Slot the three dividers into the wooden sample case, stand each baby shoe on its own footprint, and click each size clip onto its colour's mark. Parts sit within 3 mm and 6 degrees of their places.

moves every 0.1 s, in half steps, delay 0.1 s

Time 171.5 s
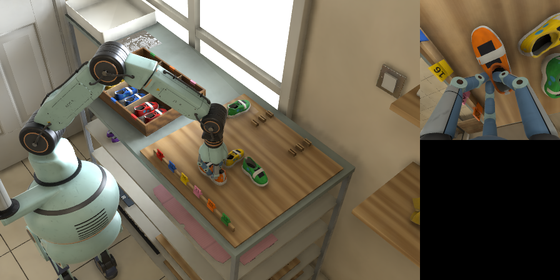C545 R507819524500600500596500473007t500490647i512507647m491505647e432716539

Rt500506500
Rt500503498i494496497m505497497
Rt500506496i489494495m509495494
Rt500509494i485491492m513492491
R500498500t500506496i490494495m509495494
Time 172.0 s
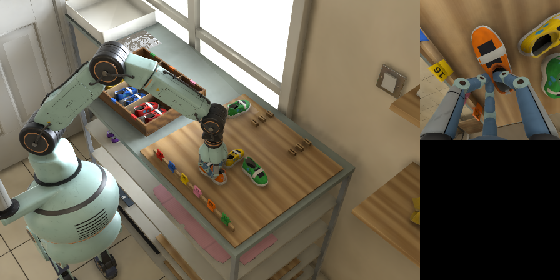C545 R507819524500600500596500473002t500492647i511507647m494503647e432716539

R500488500
R500474500
R500454500
R500442500
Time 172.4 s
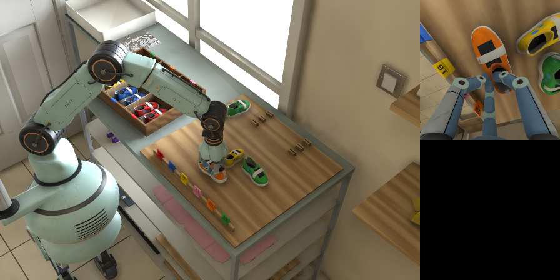C545 R508816524500600500596500473002t500492646i511506647m494503646e431715540

R500448500
R500464500
R500482500
hold
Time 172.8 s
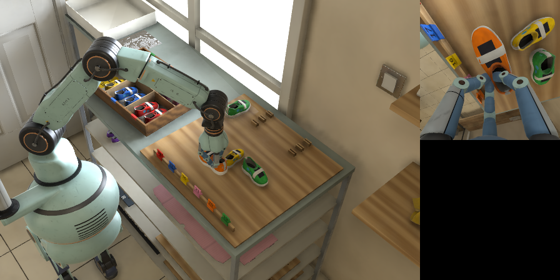C545 R507805524500600500596500473002t500492646i511506647m494502646e427712540

R500498500
hold
R499498502
R493490514500504500500
R484482532500510500500
